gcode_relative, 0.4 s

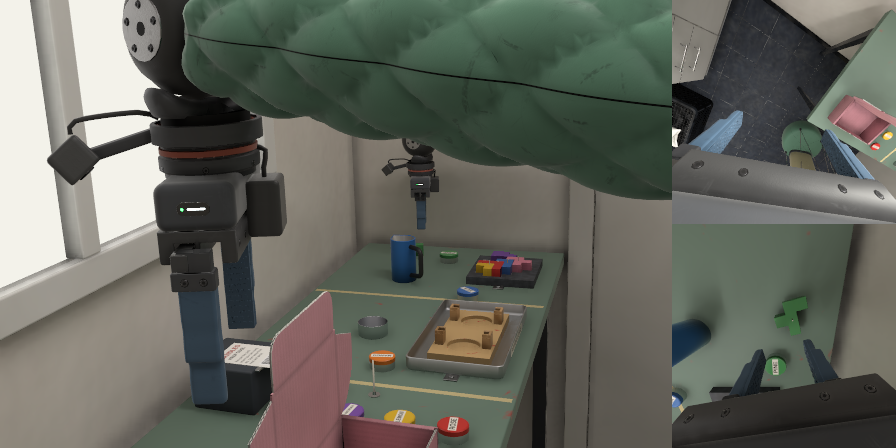R 559 -1025 95, 0 1 -100, -9 -100 -1, 53. L 767 422 386, 0 0 -100, 0 -100 0, 110. Base. Camera 660 914 593, 6 -97 -25, -100 -5 -5

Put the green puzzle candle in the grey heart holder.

T1 G91 G1 X34.9 Y-28.1 Z-27.5 A0.2 B0.2 C1.8 S53.2
T2 G91 G1 X0.7 Y0.1 Z-0.5
M100 (base) -0.1 0.0 -0.1
